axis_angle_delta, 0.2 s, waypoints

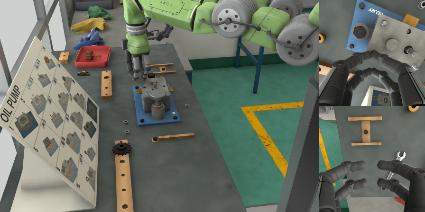R 445 -433 110, 0 0 -100, 100 1 0, 18, tips 18 -17 131, 18 17 130, -18 17 130, -18 -17 130. L 538 -157 91, 0 0 -100, -32 95 0, 0, tips 19 6 147, 18 -7 147, -18 -5 146, -18 4 147. Base. Camera 584 834 606, -10 -84 -54, -99 12 -2

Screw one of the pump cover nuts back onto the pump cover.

right position: 0.0 0.0 0.0; rotation: -0.97 0.21 -0.09 0.6; gripper: 1.8; thumb: 0.0 0.0 0.0; index: 0.0 -0.1 0.0; middle: 0.0 0.0 0.0; ring: 0.0 0.0 0.0
left position: 0.1 -1.0 -0.2; rotation: 0.00 0.00 -1.00 30.0; thumb: 0.0 -2.3 -1.4; index: 0.0 3.2 -2.1; middle: 0.0 3.2 -2.0; ring: 0.0 -3.2 -2.2
base: 0.0 0.0 0.0
